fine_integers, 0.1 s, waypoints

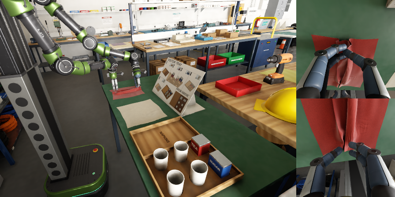R 434 112 53, 0 -1 -100, 9 -100 1, 15, tips 0 -17 145, 12 16 147, -12 15 147. L 625 122 36, 0 1 -100, 9 -100 -1, 0, tips 0 2 140, 12 -6 145, -12 -3 144. Base. Camera 441 -1106 579, 19 86 -47, 97 -24 -4
43382,11182,5291,31241,1359,46,1482,0,-1661,14543,1151,1557,14696,-1152,1506,14675,62540,12242,3593,-31312,-1336,-67,0,0,174,14045,1151,-603,14498,-1151,-310,14386,0,0,0

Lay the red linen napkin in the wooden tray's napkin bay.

43759,11024,5303,31334,1252,28,1544,0,-1669,14528,1151,1643,14703,-1152,1571,14677,62607,12218,3487,-31320,-1336,48,2650,0,2326,14598,1151,-2103,14698,-1152,-2134,14702,7,-32,-4
